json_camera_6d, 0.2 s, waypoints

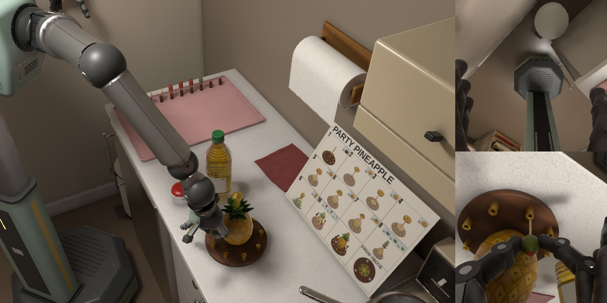R -44 227 1250, 10 57 82, -87 -34 35, 13, tips 0 -17 145, 23 84 143, 0 13 146, -23 79 145. L -637 -571 1798, -1 73 68, 93 25 -26, 126, tips 0 76 145, 23 -74 147, 0 -74 147, -23 -74 147. Base. Camera 1113, 0 -73 -68
{"right": {"position": [-0.044, 0.227, 1.250], "rotation": [-0.475, 0.750, -0.460, -0.874, -0.340, 0.348], "gripper": 0.013, "thumb": [0.000, -0.017, 0.145], "index": [0.023, 0.084, 0.143], "middle": [0.000, 0.013, 0.146], "ring": [-0.023, 0.079, 0.145]}, "left": {"position": [-0.637, -0.571, 1.798], "rotation": [0.361, -0.632, 0.686, 0.933, 0.249, -0.262], "gripper": 0.126, "thumb": [0.000, 0.076, 0.145], "index": [0.023, -0.074, 0.147], "middle": [0.000, -0.074, 0.147], "ring": [-0.023, -0.074, 0.147]}, "base": [0.000, 0.000, 0.000]}

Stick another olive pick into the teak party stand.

{"right": {"position": [-0.044, 0.228, 1.252], "rotation": [-0.475, 0.750, -0.461, -0.874, -0.340, 0.348], "gripper": 0.000, "thumb": [0.000, -0.009, 0.142], "index": [0.023, 0.090, 0.139], "middle": [0.000, 0.001, 0.141], "ring": [-0.023, 0.078, 0.145]}, "left": {"position": [-0.637, -0.572, 1.799], "rotation": [0.361, -0.632, 0.686, 0.933, 0.249, -0.262], "gripper": 0.126, "thumb": [0.000, 0.076, 0.145], "index": [0.023, -0.074, 0.147], "middle": [0.000, -0.074, 0.147], "ring": [-0.023, -0.074, 0.147]}, "base": [0.000, 0.000, 0.000]}
